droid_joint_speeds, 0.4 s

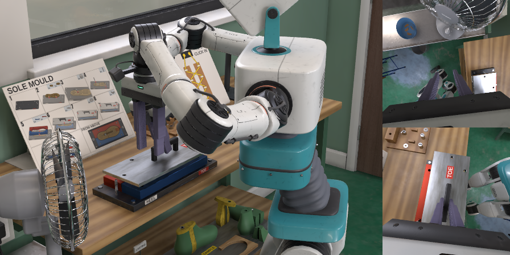R joints 101 5 -103 88 -73 98 15, 386 -41 120, -15 -31 -94, -91 41 0, 16. L joints 145 74 -110 124 -59 108 -62, 301 320 288, 0 0 -100, 91 -42 0, 45. Torso joints 336. Base. Camera -152 1599 887, 25 -89 -38, -97 -26 -1

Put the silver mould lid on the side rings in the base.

[-0.02, 0.01, -0.03, -0.23, -0.04, 0.06, -0.23, 1.00, 0.00, 0.00, 0.00, 0.00, 0.00, 0.00, 0.00, 0.65, 0.000, 0.000, 0.000, 0.000]
